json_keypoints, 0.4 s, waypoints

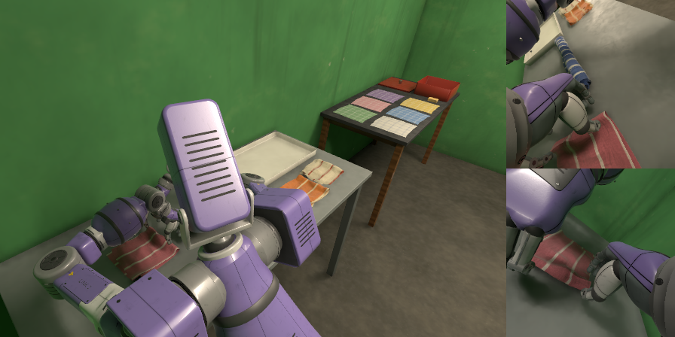R 563 -92 891, 0 22 -98, 0 98 22, 36, tips 15 21 124, 21 73 125, 4 72 125, -13 74 122. L 432 -100 892, 0 21 -98, 0 98 21, 38, tips 15 -21 124, 21 -73 125, 4 -73 125, -13 -74 121. Base. Camera -235 310 1702, 52 -65 -56, -76 -65 5
{"right": {"points": [562.9, -118.4, 1008.4, 563.1, -119.6, 885.2, 563.0, -64.6, 897.5], "thumb": [15.2, 21.3, 124.4], "index": [21.2, 73.0, 125.4], "middle": [3.9, 72.5, 125.3], "ring": [-12.7, 73.5, 121.8]}, "left": {"points": [431.4, -124.9, 1008.9, 431.5, -71.5, 897.6, 431.8, -127.9, 885.5], "thumb": [14.8, -20.6, 123.9], "index": [21.3, -73.2, 125.2], "middle": [3.7, -73.4, 125.0], "ring": [-12.6, -73.9, 121.4]}, "base": [0.0, 0.0, 0.000]}

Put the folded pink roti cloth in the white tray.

{"right": {"points": [563.3, -94.3, 1046.6, 563.1, -121.4, 924.7, 563.0, -52.4, 929.0], "thumb": [15.0, 14.1, 124.4], "index": [21.2, 78.8, 125.4], "middle": [3.9, 79.0, 125.3], "ring": [-12.7, 79.8, 121.8]}, "left": {"points": [431.6, -102.1, 1046.4, 431.6, -60.3, 928.6, 431.8, -129.5, 924.5], "thumb": [14.8, -14.1, 123.9], "index": [21.4, -78.8, 125.2], "middle": [3.7, -79.0, 125.0], "ring": [-12.6, -79.5, 121.4]}}
